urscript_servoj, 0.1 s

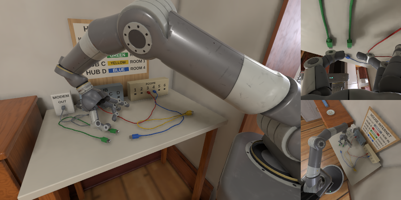R joints -30 55 -30 66 -25 112 35, 614 93 866, -44 -26 -86, 37 -92 9, 31, tips 0 -28 158, 30 125 157, 0 26 160, -30 124 157. Torso joints 661. Base. Camera 164 402 1223, 55 -72 -42, -79 -61 1
servoj([-0.5187, 0.9677, -0.5222, 1.1524, -0.4385, 1.9559, 0.6190])
rq_move(204)
set_thumb([0.000, -0.028, 0.158])
set_index([0.030, 0.125, 0.157])
set_middle([0.000, 0.026, 0.160])
set_ring([-0.030, 0.124, 0.157])
set_torso([0.661])
set_base([0.000, 0.000, 0.0000])

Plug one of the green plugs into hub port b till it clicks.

servoj([-0.4711, 1.0023, -0.5406, 1.1167, -0.3581, 2.0174, 0.7409])
set_index([0.030, 0.125, 0.156])
set_middle([0.000, 0.025, 0.160])
set_base([0.000, 0.000, 0.0001])
